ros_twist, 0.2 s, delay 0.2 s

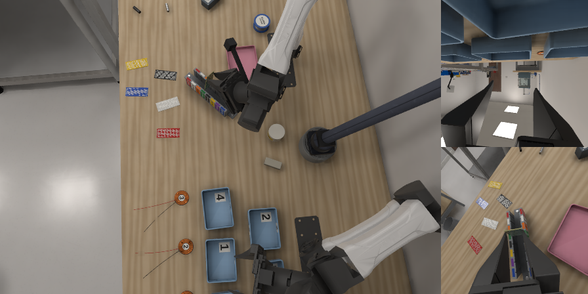R 288 -200 107, 58 -42 -70, -71 -67 -19, 28. L 279 320 94, 89 -21 -40, 30 94 19, 75. Camera 310 201 905, -3 -24 -97, -100 9 1

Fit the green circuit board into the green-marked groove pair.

right_twist: {linear: {x: 0.017, y: 0.015, z: -0.012}, angular: {x: -0.24, y: 0.27, z: -0.02}}
right_gripper: {position: 0.018}
left_twist: {linear: {x: 0.000, y: 0.000, z: 0.000}, angular: {x: 0.00, y: 0.00, z: 0.00}}
left_gripper: {position: 0.075}
